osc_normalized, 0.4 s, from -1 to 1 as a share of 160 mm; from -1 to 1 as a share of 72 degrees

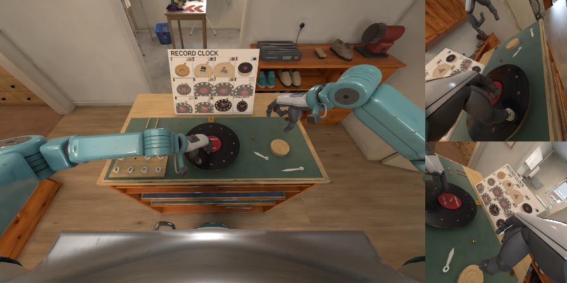R 471 -233 176, 1 0 -100, 86 51 1, 47, tips 15 5 124, 15 89 124, 6 43 74. L 401 41 65, 6 -7 -100, -69 72 -9, 36, tips 15 -22 125, 24 -73 126, 6 -73 125. Base. Head 0 55. Camera 120 0 551, 58 0 -82, 0 -100 0

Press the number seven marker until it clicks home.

[-0.001, -0.003, -0.002, 0.000, 0.000, 0.000, 0.03, 0.000, 0.000, 0.000, 0.000, 0.000, 0.000, 0.000, 0.000, 0.000, 0.090, 0.261, 0.149, 0.021, 0.008, -0.122, -0.03, -0.003, 0.019, -0.001, 0.000, -0.006, -0.003, 0.000, -0.006, 0.000, 0.000, 0.000, 0.000, 0.000, 0.000]
